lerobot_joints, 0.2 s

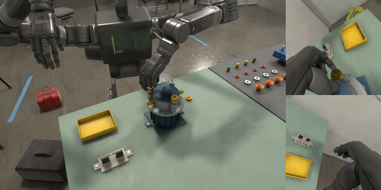R joints 135 58 -76 111 -86 102 -127, 435 -249 1129, 0 0 -100, 100 0 0, 96, tips 15 -12 123, 21 106 124, 4 106 125, -13 107 122, -28 104 102. L joints -50 141 75 105 114 -52 -1, 481 53 978, 0 0 -100, -44 90 0, 12, tips 14 -27 124, 16 -65 125, 6 -43 70, -10 -40 62, -21 -40 56. Torso joints 173. Base. Camera 1037 -51 1417, -76 10 -65, 17 98 -5
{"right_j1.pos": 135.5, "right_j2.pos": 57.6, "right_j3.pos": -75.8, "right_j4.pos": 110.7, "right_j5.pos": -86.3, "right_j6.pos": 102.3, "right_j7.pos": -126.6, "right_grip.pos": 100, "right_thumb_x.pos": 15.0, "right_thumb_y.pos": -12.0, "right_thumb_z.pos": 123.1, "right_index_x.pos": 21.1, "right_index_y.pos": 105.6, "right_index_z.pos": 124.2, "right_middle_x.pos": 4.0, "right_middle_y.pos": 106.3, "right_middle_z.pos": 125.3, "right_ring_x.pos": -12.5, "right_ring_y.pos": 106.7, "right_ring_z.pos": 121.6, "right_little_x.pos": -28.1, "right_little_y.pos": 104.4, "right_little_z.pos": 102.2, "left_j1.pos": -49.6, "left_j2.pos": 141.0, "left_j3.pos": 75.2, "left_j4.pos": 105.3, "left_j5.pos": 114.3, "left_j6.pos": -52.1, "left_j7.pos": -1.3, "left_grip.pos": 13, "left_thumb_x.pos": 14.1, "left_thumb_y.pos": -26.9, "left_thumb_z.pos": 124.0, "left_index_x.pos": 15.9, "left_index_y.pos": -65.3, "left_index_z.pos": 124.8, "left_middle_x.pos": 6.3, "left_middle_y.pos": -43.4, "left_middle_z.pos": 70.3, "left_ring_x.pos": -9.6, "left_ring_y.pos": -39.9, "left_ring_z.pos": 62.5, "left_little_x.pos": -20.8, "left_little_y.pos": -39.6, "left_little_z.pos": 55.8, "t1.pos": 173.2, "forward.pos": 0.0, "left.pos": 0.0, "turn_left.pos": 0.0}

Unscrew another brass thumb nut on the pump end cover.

{"right_j1.pos": 135.4, "right_j2.pos": 57.6, "right_j3.pos": -75.9, "right_j4.pos": 110.7, "right_j5.pos": -86.3, "right_j6.pos": 102.2, "right_j7.pos": -126.7, "right_grip.pos": 100, "right_thumb_x.pos": 14.9, "right_thumb_y.pos": -12.0, "right_thumb_z.pos": 123.1, "right_index_x.pos": 21.1, "right_index_y.pos": 105.6, "right_index_z.pos": 124.3, "right_middle_x.pos": 3.9, "right_middle_y.pos": 106.3, "right_middle_z.pos": 125.3, "right_ring_x.pos": -12.6, "right_ring_y.pos": 106.7, "right_ring_z.pos": 121.6, "right_little_x.pos": -28.2, "right_little_y.pos": 104.3, "right_little_z.pos": 102.2, "left_j1.pos": -39.8, "left_j2.pos": 144.0, "left_j3.pos": 66.2, "left_j4.pos": 112.4, "left_j5.pos": 99.3, "left_j6.pos": -48.6, "left_j7.pos": 35.4, "left_grip.pos": 0, "left_thumb_x.pos": 16.0, "left_thumb_y.pos": -37.5, "left_thumb_z.pos": 121.5, "left_index_x.pos": 16.6, "left_index_y.pos": -57.3, "left_index_z.pos": 122.7, "left_middle_x.pos": 6.3, "left_middle_y.pos": -43.3, "left_middle_z.pos": 68.1, "left_ring_x.pos": -9.7, "left_ring_y.pos": -40.0, "left_ring_z.pos": 60.3, "left_little_x.pos": -20.9, "left_little_y.pos": -40.1, "left_little_z.pos": 53.9, "t1.pos": 173.4, "forward.pos": 0.0, "left.pos": 0.0, "turn_left.pos": 0.0}
